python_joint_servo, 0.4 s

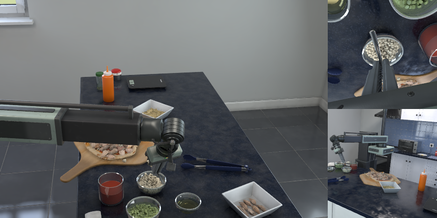R joints 104 214 26 -103 64, -7 -682 121, 47 12 -87, -26 96 -1, 5. Torso joints 755. Camera -1164 -490 964, 87 -16 -46, -17 -99 2
arm.servo_j([1.815, 0.214, 0.456, -1.802, 1.109])
arm.gripper.move(0.005)
torso.move(0.755)

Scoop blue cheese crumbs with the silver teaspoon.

arm.servo_j([1.792, 0.202, 0.515, -1.815, 1.143])
arm.gripper.move(0.000)
